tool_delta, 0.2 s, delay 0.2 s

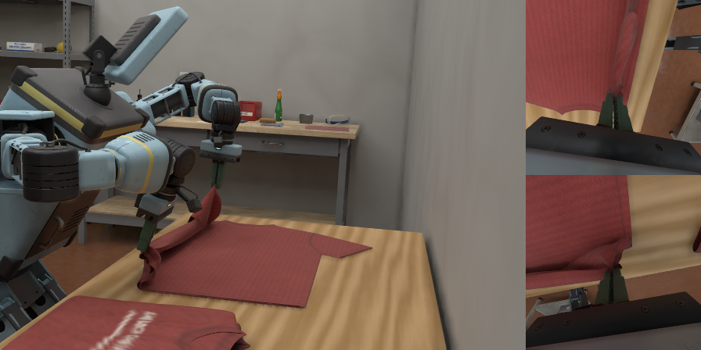R -242 404 1436, -30 95 5, -17 0 -99, 4. L -117 349 1928, -8 100 1, -95 -8 31, 4. Base. Camera 492, 1 16 99, 100 -5 0

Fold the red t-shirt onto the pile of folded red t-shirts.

R477500508500500501501 L504523502500500500501 B523500501
